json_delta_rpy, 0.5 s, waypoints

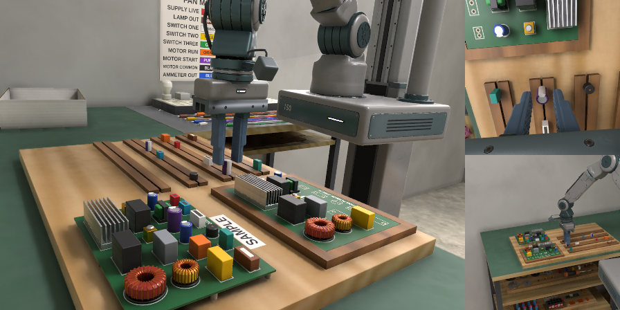R 531 282 59, 0 -1 -100, 99 14 0, 25. Camera 784 785 216, -45 -86 -26, -89 45 6

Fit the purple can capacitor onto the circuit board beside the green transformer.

{"arm": {"position": {"x": 0.4, "y": -0.3, "z": -15.4}, "rotation": {"roll": 0.1, "pitch": 0.0, "yaw": 0.0}}}
